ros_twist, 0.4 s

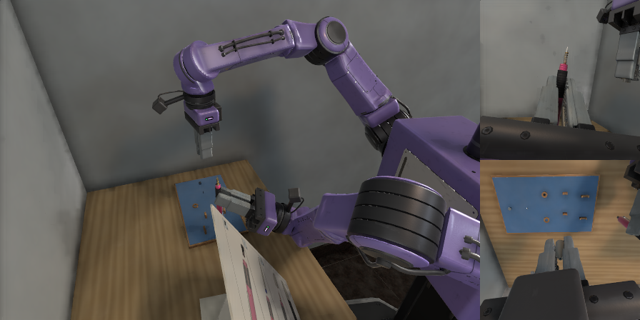R 562 -219 215, 0 0 -100, -38 92 0, 12. L 527 -95 172, 90 -14 42, -15 -99 0, 12. Base. Camera 536 384 585, -9 -83 -55, -99 11 -1

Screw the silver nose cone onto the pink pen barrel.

right_twist: {linear: {x: -0.043, y: 0.198, z: 0.094}, angular: {x: 0.00, y: 0.02, z: 0.73}}
right_gripper: {position: 0.000}
left_twist: {linear: {x: 0.000, y: 0.000, z: 0.000}, angular: {x: 0.00, y: 0.00, z: 0.00}}
left_gripper: {position: 0.000}
cmd_vel: {linear: {x: 0.000, y: 0.000}, angular: {z: 0.000}}
